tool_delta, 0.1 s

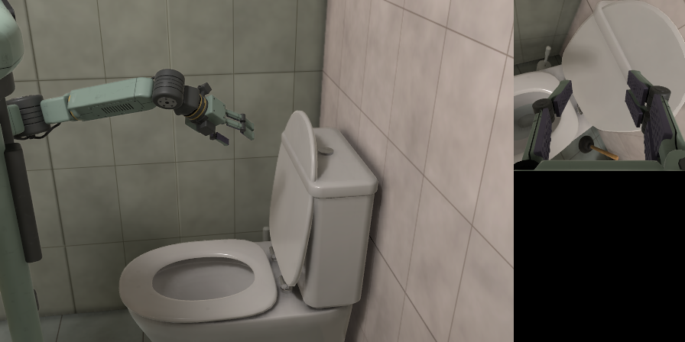R -46 543 1333, 59 64 49, 80 -49 -33, 69. Camera 1410, 0 43 90, 100 -1 0

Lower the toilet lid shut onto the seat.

R522552514505507505500
